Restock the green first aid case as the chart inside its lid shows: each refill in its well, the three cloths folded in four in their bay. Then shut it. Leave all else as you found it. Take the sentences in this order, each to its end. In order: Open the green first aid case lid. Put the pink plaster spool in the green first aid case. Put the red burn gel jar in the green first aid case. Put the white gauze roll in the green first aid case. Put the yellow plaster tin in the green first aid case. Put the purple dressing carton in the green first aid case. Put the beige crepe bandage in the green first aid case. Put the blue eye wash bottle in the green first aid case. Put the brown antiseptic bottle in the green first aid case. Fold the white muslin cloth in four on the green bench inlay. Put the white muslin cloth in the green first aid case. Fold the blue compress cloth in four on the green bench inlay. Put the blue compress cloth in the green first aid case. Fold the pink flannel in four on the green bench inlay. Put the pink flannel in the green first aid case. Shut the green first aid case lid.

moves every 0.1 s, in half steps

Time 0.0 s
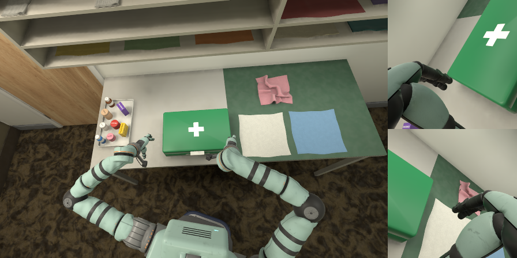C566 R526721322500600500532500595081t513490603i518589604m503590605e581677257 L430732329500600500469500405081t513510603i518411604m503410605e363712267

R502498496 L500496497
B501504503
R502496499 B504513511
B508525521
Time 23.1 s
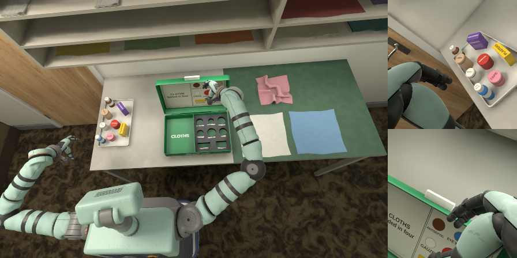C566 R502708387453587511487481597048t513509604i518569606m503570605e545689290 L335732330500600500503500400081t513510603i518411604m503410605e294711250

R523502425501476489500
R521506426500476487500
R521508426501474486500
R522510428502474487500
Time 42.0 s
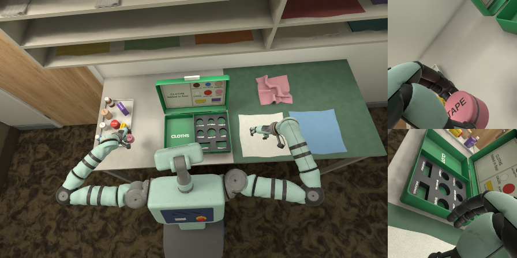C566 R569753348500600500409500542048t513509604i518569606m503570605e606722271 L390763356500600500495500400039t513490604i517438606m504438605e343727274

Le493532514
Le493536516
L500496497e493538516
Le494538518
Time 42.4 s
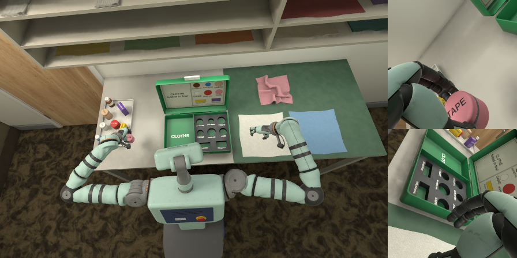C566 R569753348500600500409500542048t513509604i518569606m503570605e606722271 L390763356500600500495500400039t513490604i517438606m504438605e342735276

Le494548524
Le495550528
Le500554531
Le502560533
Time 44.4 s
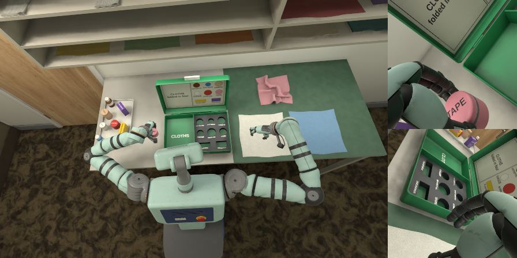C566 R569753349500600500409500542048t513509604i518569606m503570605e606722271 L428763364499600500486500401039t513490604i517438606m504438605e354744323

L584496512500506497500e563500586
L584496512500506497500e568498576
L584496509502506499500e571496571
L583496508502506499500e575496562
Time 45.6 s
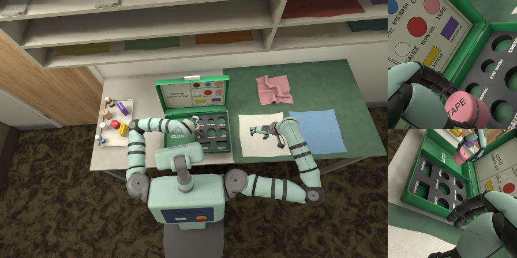C566 R569753349500600500409500542048t513509604i518569606m503570605e606723271 L489764371499600499473499404039t513490604i517438606m504438605e409739359

L603502504503508497500e599520505
L599506502503506497500e595522497
L595506503502506496500e588522493
L586506502500506497500e580520486
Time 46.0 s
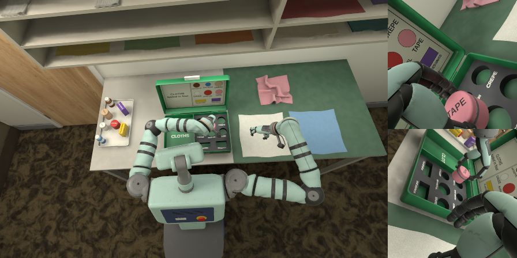C566 R569753348500600500409500542048t513509604i518569606m503570605e606723271 L511766372499600499468499405039t513490604i517438606m504438605e430742358

L575508501e571518484
L565508499503504497500
L550510500
L534510500t500485498i500509498m500507497
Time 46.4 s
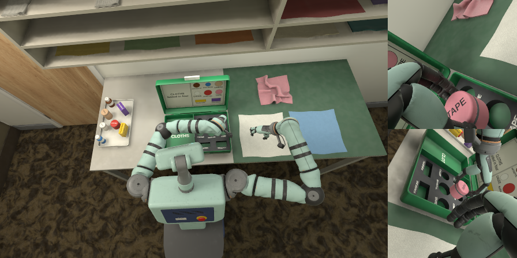C566 R569753348500600500409500542048t513509604i518569606m503570605e606723271 L525768372499600500467500406039t513490604i517438606m504438605e444744355

L520516499500502497500
L509522498
L503532497
L502542499
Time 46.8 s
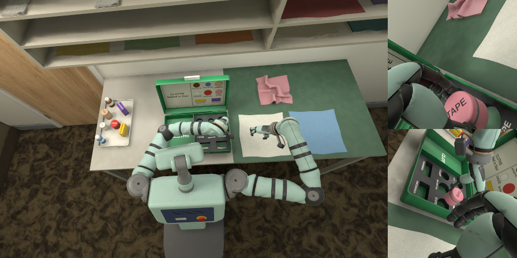C566 R569753348500600500409500542048t513509604i518569606m503570605e606723271 L527775373500600500466500406039t513490604i517438605m503439604e446748354

L500538497
L500524497
L499512498
hold
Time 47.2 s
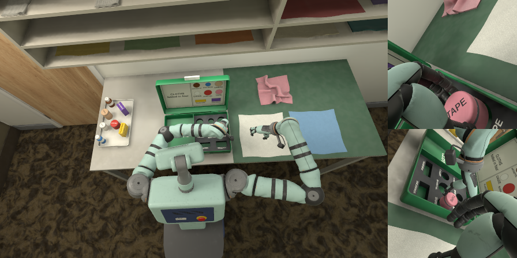C566 R569753348500600500409500542048t513509604i518569606m503570605e606723271 L527781373500600500466500406039t513490604i517438605m503439604e446752353

L497496497
hold
hold
hold
L496496498
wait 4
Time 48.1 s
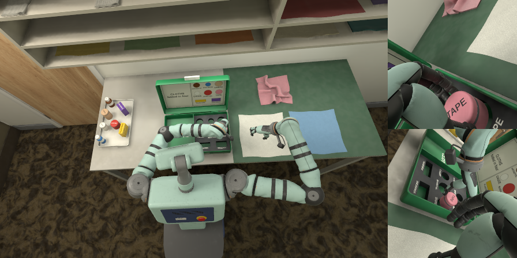C566 R569753348500600500409500542048t513509604i518569606m503570605e606723271 L527781373500600500466500406039t513490604i517439605m503439604e446752353

L499500498
L499502498
L497504500
L497506500
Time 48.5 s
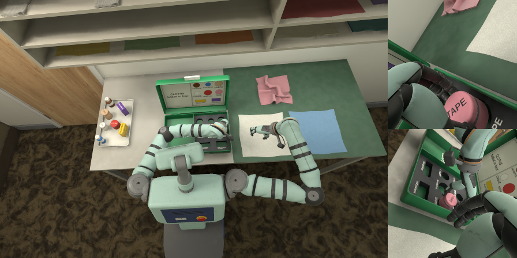C566 R569753348500600500409500542048t513509604i518569606m503570605e606723271 L527782373500600500466500406039t513490604i517439605m503439604e445753353

L497508497
L499510496
L497512497
L499514498
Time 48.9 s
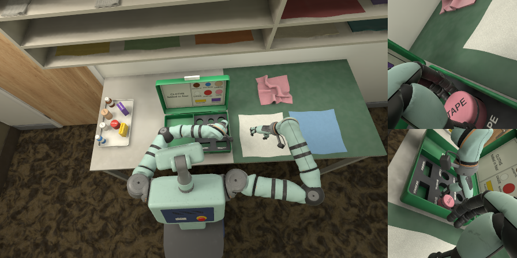C566 R569753348500600500409500542048t513509604i518569606m503570605e606723271 L527785373500600500466500406039t513490604i517439605m503439604e445755353

L499514498
L497510497
L497508497
hold
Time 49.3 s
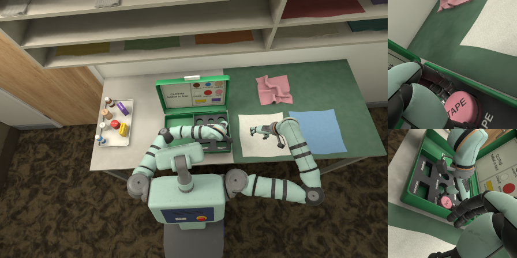C566 R569753348500600500409500542048t513509604i518569606m503570605e606723271 L527788373500600500466500406039t512490604i517439605m503439604e445757353

Lt502485498
hold
hold
Lt501492499i500504499m500503499
Lt499500500i500499500m500500501
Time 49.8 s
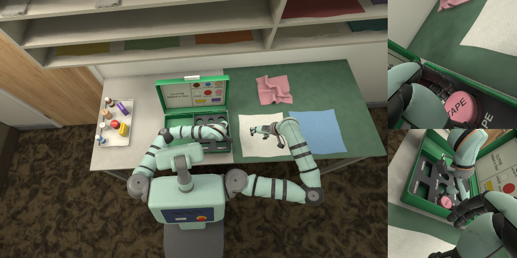C566 R569753348500600500409500542048t513509604i518569606m503570605e606723271 L527788373500600500466500406039t513490604i517439605m503439604e445757353

Lt499501500m500499500
Lt500501500i500498500m500498500
Lt500502500i500498500m500498500
Lt500502500i500497500m500497500
Lt500507500i500490500m500490500
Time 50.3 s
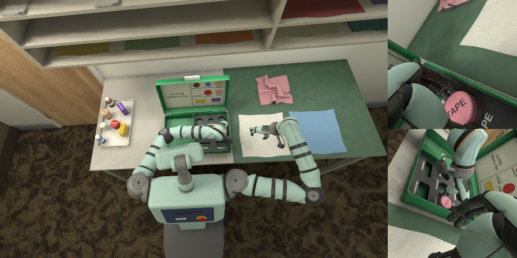C566 R569753348500600500409500542048t513509604i518569606m503570605e606723271 L527788373500600500466500406045t513493604i518435605m503436605e445757353

Lt500504500
Lt500501500
Lm500497500
L499492498
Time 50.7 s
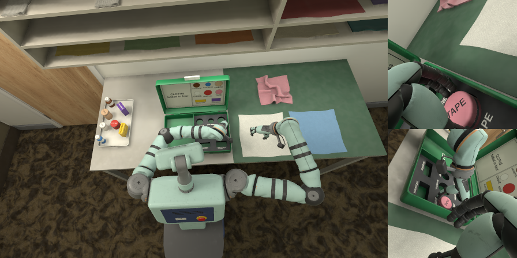C566 R569753348500600500409500542048t513509604i518569606m503570605e606723271 L527788373500600500466500406057t513496604i518427605m503427605e445757353

L499486498
L497476497
L497466497
L497468497
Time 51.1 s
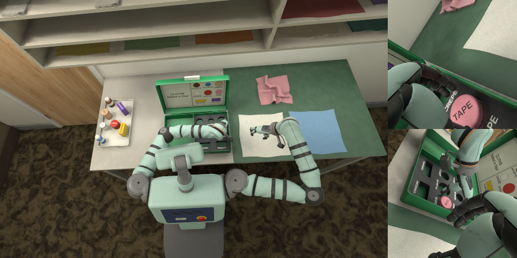C566 R569753348500600500409500542048t513509604i518569606m503570605e606723271 L527784373500600500466500406057t513496604i518426605m503427605e445754353

hold
L499494498
hold
hold
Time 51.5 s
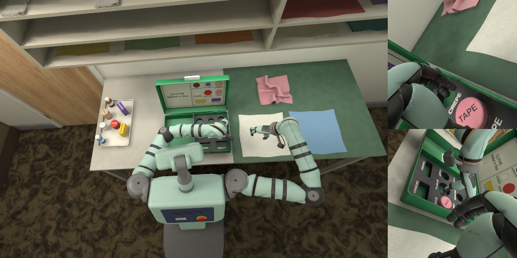C566 R569753348500600500409500542048t513509604i518569606m503570605e606723271 L527782373500600500466500406057t513496604i518426605m503427605e445753353

L493478495
L486458493
L476446494
L468444493m500499500
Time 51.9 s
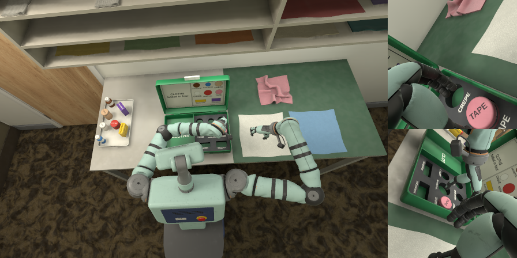C566 R569753348500600500409500542048t513509604i518569606m503570605e606723271 L525775372500600500466500406057t513496604i518426605m503426605e444749355

L461458494
L455478497500498500500i500499500
L448488497
L441490498498498501500t500501500e453504509
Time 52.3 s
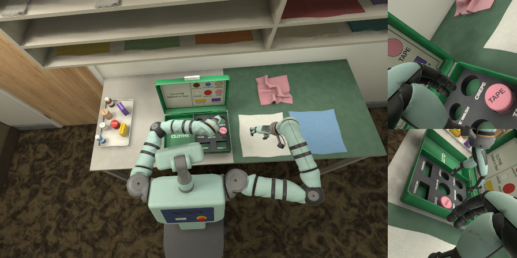C566 R569753348500600500409500542048t513509604i518569606m503570605e606723271 L515769372501600501466501406057t512496604i518426605m503426605e435746357

L434490496498496501500e447504509
L428490496500496500500i500499500m500499500
L422492498498496501500
L418492499498494501500
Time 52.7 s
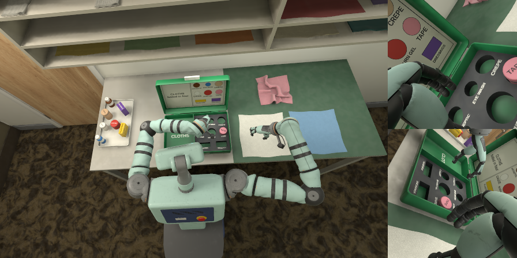C566 R569753348500600500409500542048t513509604i518569606m503570605e606723271 L499767372501600500469501405059t512496604i518425605m503425605e421745359

L415492499498494501500e424498497
L409492499500494503500t500501500e421502491
L405494500500492503500e416502485
L405496500498492501500i500499500m500499500e414502479
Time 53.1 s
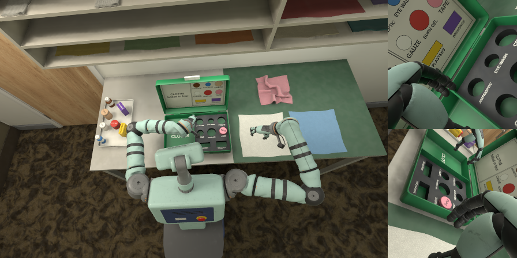C566 R569753348500600500409500542048t513509604i518569606m503570605e606722271 L480766372500600501474501404059t512497604i518425605m503425605e402745357

L402494500498492501500e411504473
L401494501498492501500t500501500e410508466
L401496501498492501500e412510459
L401496501498492501500i500499500m500499501e414512452
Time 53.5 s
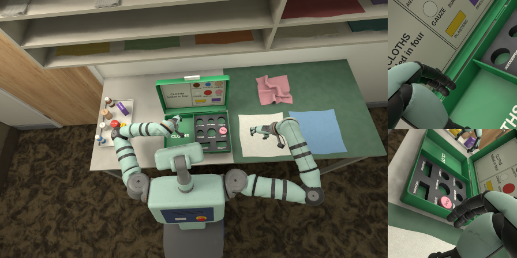C566 R569753348500600500409500542048t513509604i518569606m503570605e606723271 L458766372501600500479500402061t512497604i518424605m503424605e382746350

L399496502498492501500e418514444
L399496502500492503500t500501500e421514439
L401496501501492502500e427514433
L403498501500492500500e434514430
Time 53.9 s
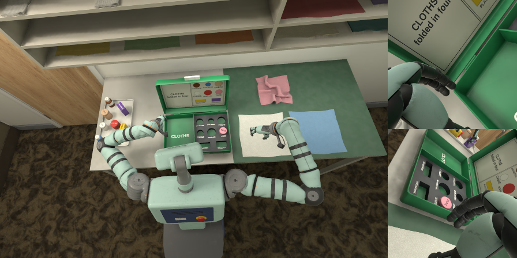C566 R569753348500600500409500542048t513509604i518569606m503570605e606723271 L436765373500600501485501401062t512498604i518423605m503423606e364749336

L406498504498492501500e442512429
L409498504498492501500e451510431
L412498505498492501500e458510433
L410498506501494502500e468510435
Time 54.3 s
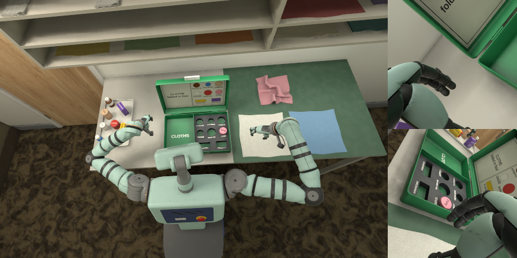C566 R569753348500600500409500542048t513509604i518569606m503570605e606723271 L416765374501600500490500400063t512498604i518423605m503423606e352751320

L407498511501494502500e471514438
L401502517500492503500e477518446
L396504521500490503500e484524451
L395502522500490500500e491528462
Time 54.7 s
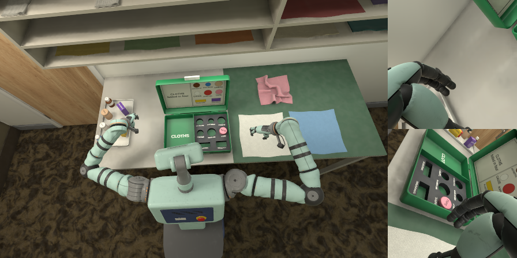C566 R569753349500600500409500542048t513509604i518569606m503570605e606723271 L394766378500600500496500400063t512498604i518423605m503423606e347755306

L395504522500490500500e498532476
L397508525500490503500e502530490
L404508527500492503500
L412508526501492502500
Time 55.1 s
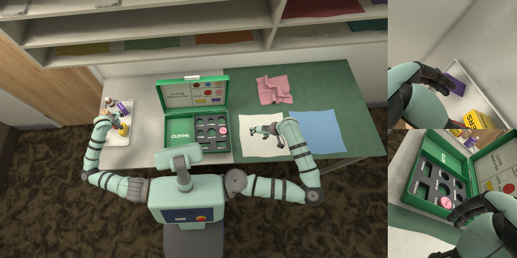C566 R569753348500600500409500542048t513509604i518569606m503570605e606723271 L371768384501600500502500400063t512498604i518423605m503423606e346761302

L422508522501492502500
L435510516e509518511
L451512513501496502500e509520513
L467514510e506516510
